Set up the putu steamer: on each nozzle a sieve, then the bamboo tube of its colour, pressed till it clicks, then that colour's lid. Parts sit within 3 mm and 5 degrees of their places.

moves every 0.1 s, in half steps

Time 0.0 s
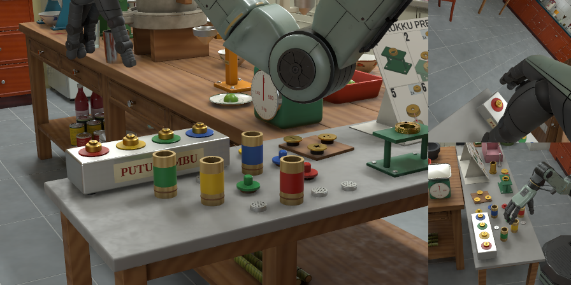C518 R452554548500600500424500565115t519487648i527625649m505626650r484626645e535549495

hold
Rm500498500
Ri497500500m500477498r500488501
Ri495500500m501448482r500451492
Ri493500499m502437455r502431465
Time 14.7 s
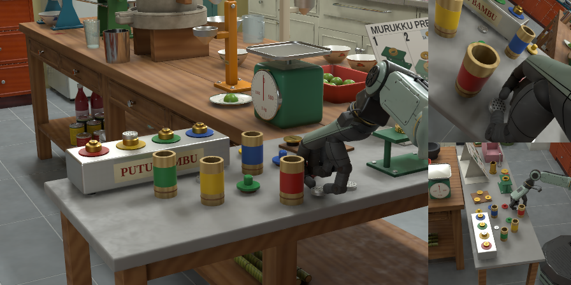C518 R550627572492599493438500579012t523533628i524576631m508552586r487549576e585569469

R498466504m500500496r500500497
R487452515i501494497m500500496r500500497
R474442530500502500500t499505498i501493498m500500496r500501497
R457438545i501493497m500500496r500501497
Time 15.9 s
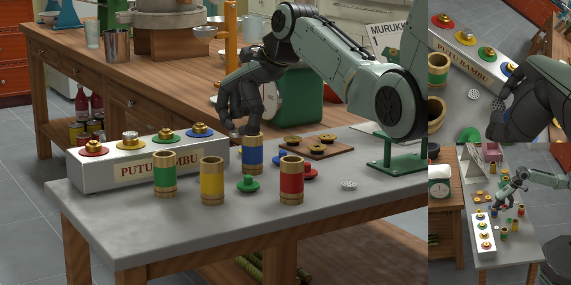C518 R508602587491599493445501583013t523534629i524576631m508554576r487552568e571563493

R395492505502506502500
R395492505502504500500
R395492505500504500500
R397492507500506502500
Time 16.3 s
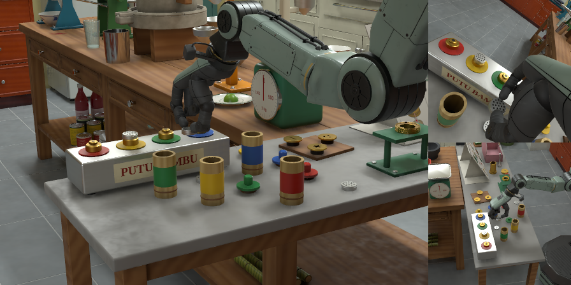C518 R485601588491599493448501585013t523534629i524576631m508554576r487552568e559558499

R397492507502506502500
R395492505502504502500
R395492505502504502500
R397496505500504500500
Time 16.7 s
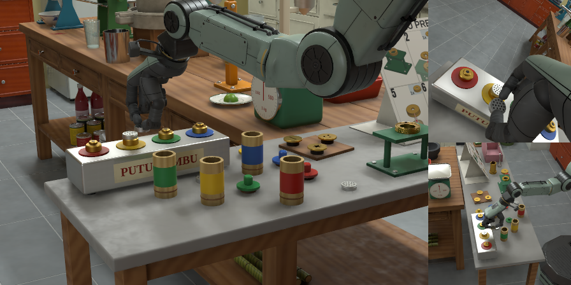C518 R461599589490599494451501587013t523534629i524576631m508554576r487552568e544549506

R399498505500504500500
R411502506502504502500
R429508505502504502500
R458512503
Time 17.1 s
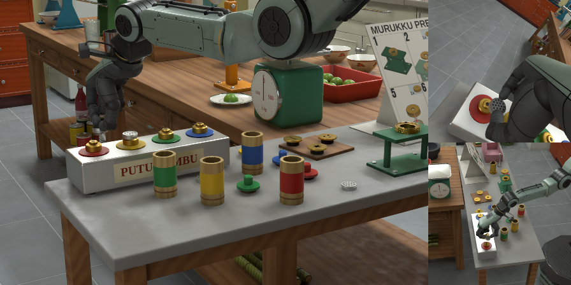C518 R442600590490599494454501589013t523534629i524576631m508554576r487552568e529536512

R480514503
R496514502
hold
Rt498505497i501492497
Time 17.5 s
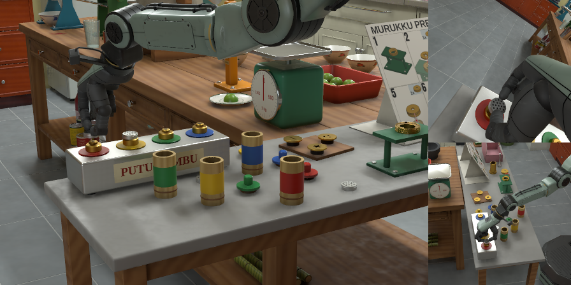C518 R439602590490599494454500589013t523534629i524576631m508554576r487552568e527533513

hold
hold
R502504502504500498500
R502510502506500496500
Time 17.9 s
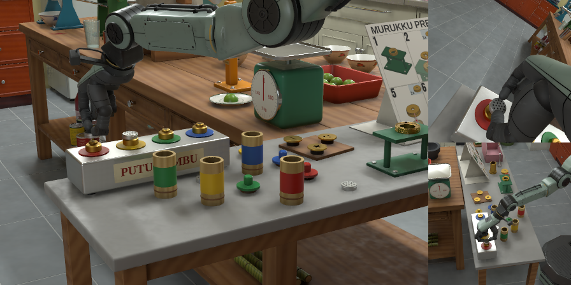C518 R439603591490599496454499589013t522534629i523576631m508554576r487552568e527533513

R500514500504500496500
R500514500
R500512498502500500500
R500510500
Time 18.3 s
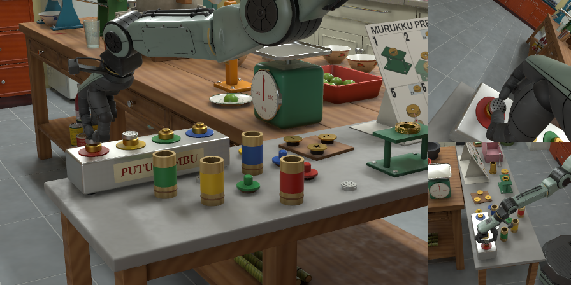C518 R439606591492600498454498589013t522534629i523576631m508554576r487552568e526533512

hold
hold
Rt499504498i501494497
Rt500502499i501497499
R502498500t500499500i500501500
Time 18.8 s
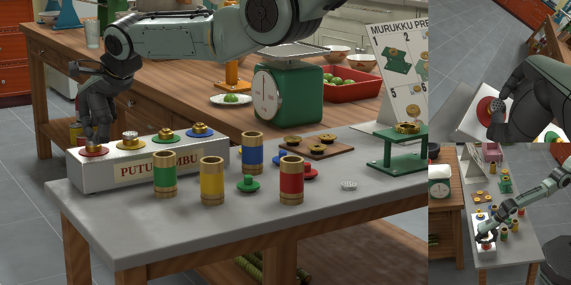C518 R439606591492600498454498589013t522534629i523577631m508554576r487552568e526532512

hold
R500500500t500499500
Rt500497500i499504500m500499503r500499503
Rt500494500i499507499m500499507r500499506
